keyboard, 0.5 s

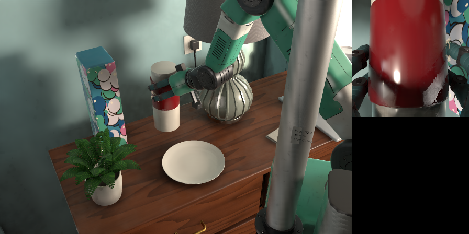R -64 649 1034, -58 53 62, -73 0 -68, 84, tips 19 -52 148, 18 48 147, -18 47 148, -18 -51 147. Camera 854, -3 60 80, 100 4 0

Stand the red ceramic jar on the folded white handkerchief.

> d100 f1 s37 e20 x15
